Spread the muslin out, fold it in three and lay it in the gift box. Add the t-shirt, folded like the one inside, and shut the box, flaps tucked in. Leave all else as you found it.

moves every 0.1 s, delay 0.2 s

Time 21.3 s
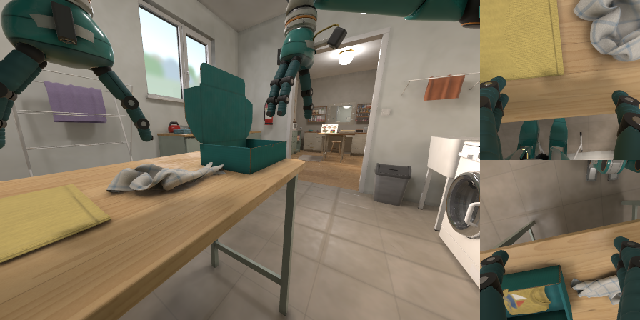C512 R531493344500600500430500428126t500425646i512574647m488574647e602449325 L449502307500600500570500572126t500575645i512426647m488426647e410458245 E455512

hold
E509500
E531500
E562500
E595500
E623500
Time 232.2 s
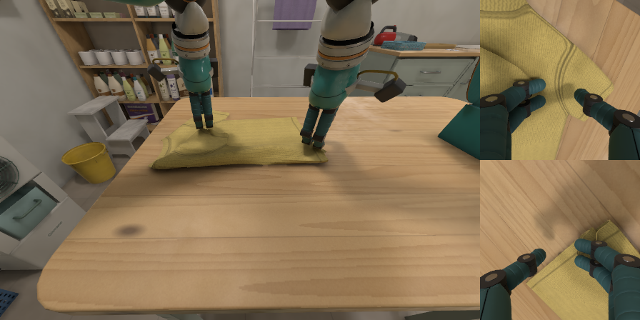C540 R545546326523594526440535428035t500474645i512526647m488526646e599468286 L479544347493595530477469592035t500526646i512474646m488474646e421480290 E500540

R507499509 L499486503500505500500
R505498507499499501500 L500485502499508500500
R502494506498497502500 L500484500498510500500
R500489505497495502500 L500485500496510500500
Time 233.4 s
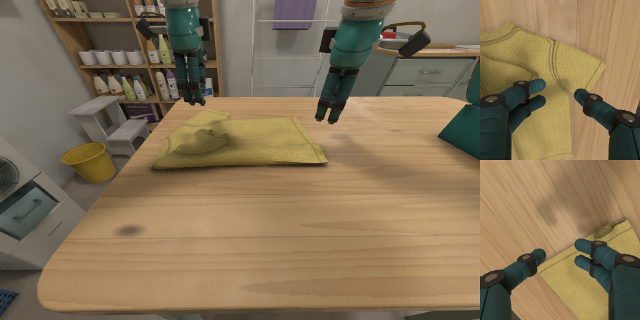C540 R549535332511598519452521415035t500474645i512526647m488526646e604462283 L479531348501598518507482598035t500526646i512474646m488474646e419472291 E500540

R499500500 L500500500
hold
hold
B503496500
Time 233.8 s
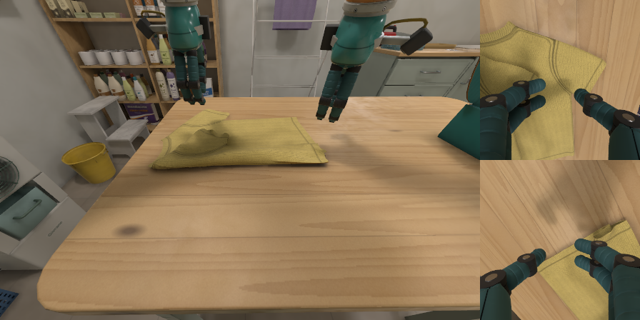C540 R549535332510598518452521415035t500474645i512526647m488526646e605461283 L479530348501598517508483598035t500526646i512474646m488474646e420471291 E500540

B507489500
B513482501
B517476501
B520471501
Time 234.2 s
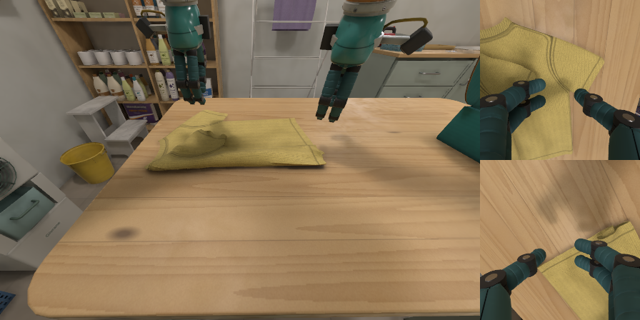C540 R549535332511598518452521415035t500474645i512526647m488526646e604461283 L480530348502598518508482598035t500526646i512474646m488474646e419471291 E500540

B522468501
B523468501
B523469500
B521471500
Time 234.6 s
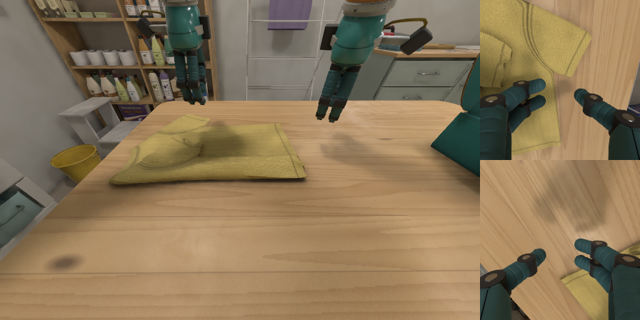C540 R549535332510598518452521415035t500474645i512526647m488526646e603461282 L479530348501598517508482598035t500526646i512474646m488474646e418471290 E500540

B517475501
B513481501
B508488500
hold
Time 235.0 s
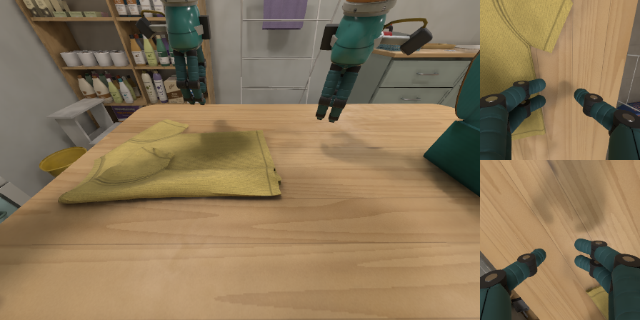C541 R549535332510598518452521415035t500474645i512526647m488526646e603461282 L479530347501599517508483598035t500526646i512474646m488474646e418471290 E500540

L498500499
R499499499
hold
hold
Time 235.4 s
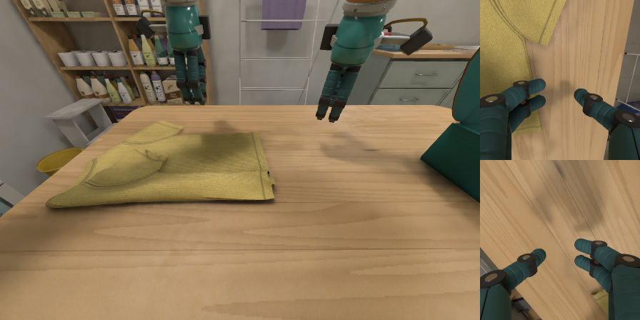C540 R549535332510598518452521415035t500474645i512526647m488526646e605461283 L479530348501598517508483598035t500526646i512474646m488474646e420471291 E500540

hold
hold
hold
R498500500499496500500 L498500500500504501500
R495500501498491499500 L495500500499508502500
